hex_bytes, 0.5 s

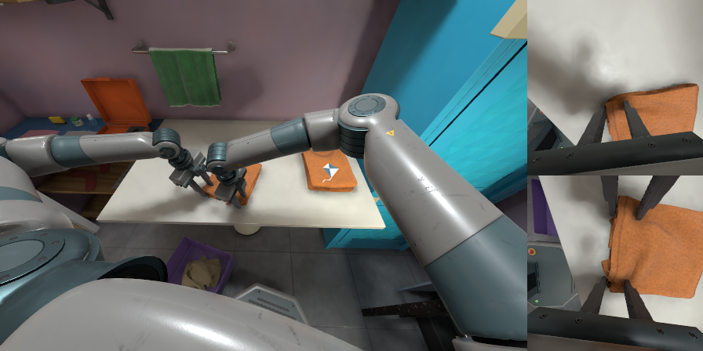R -89 585 363, 9 99 12, 35 -15 92, 40. L -230 584 416, 18 98 8, 35 -15 92, 40. Base. Head 18 50. Camera 602, 0 77 64, 100 0 0

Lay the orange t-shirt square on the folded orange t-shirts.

7FA856807790804800C777FB8588167667F880AC7C800800800800800
